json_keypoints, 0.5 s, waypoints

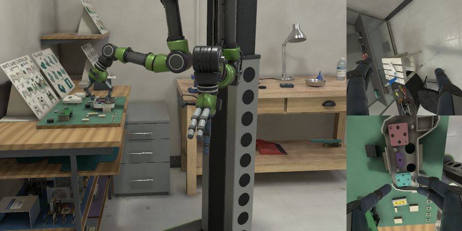R 317 -460 79, 0 0 -100, -90 44 0, 50, tips 0 -34 137, 12 32 138, -12 33 138. L 346 470 131, 43 40 -81, -60 -54 -59, 126, tips 0 75 145, 12 -74 147, -12 -74 147. Base. Camera 905 1298 474, -48 -84 -26, -87 50 -1
{"right": {"points": [317.1, -460.0, 199.0, 348.3, -475.2, 79.0, 285.9, -444.6, 79.0], "thumb": [0.0, -34.2, 137.0], "index": [11.5, 32.4, 138.3], "middle": [-11.5, 32.5, 138.3]}, "left": {"points": [294.1, 421.8, 227.5, 301.8, 430.7, 87.5, 389.8, 509.4, 173.7], "thumb": [0.0, 75.2, 145.4], "index": [11.5, -74.1, 146.5], "middle": [-11.5, -74.1, 146.5]}, "base": [0.0, 0.0, 0.000]}

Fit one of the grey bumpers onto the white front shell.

{"right": {"points": [317.5, -460.5, 198.5, 382.9, -491.9, 78.2, 251.3, -428.5, 78.8], "thumb": [0.0, -74.7, 146.0], "index": [11.5, 74.4, 147.0], "middle": [-11.5, 73.5, 146.3]}, "left": {"points": [293.9, 422.1, 227.4, 301.6, 431.0, 87.5, 389.6, 509.6, 173.6]}, "base": [-0.1, 0.6, 0.000]}
